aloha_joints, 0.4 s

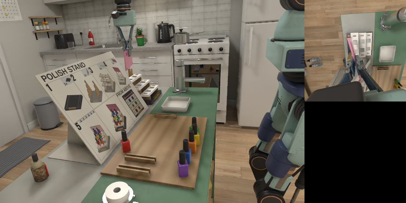R joints -3 58 -17 48 15 74 68, 704 -47 243, 2 1 -100, -98 -20 -2, 4. Torso joints 442. Base. Camera 271 905 376, 31 -88 -35, -95 -30 -8
[-0.045, 1.019, -0.294, 0.832, 0.267, 1.296, 1.185, 0.03, 0.442, 0.000, 0.000, 0.000]

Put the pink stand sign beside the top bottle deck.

[0.021, 1.212, -0.318, 0.474, 0.305, 1.442, 1.413, 0.00, 0.442, 0.000, 0.000, 0.000]
